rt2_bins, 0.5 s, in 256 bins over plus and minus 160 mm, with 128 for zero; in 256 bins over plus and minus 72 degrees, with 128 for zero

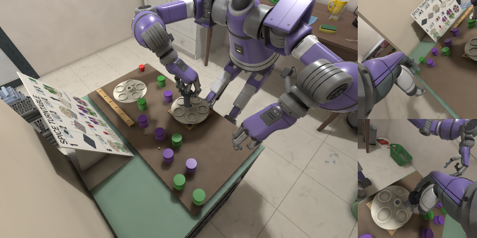R 482 68 169, 1 1 -100, -32 95 1, 41, tips 15 18 124, 24 74 125, 6 74 125, -10 42 56. L 526 360 204, 0 0 -100, -92 38 0, 49, tips 15 -14 124, 24 -79 125, 6 -79 125, -10 -40 66. Base. Camera 845 431 652, -41 -47 -79, -73 68 -3

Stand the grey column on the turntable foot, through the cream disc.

0 110 124 121 128 129 136 184 128 128 128 128 128 128 128 128 128 128 128 128 128 128 128 128 128 128 124 128 128 128 128 128 128 128 128 128 128 128 128 128 128 128
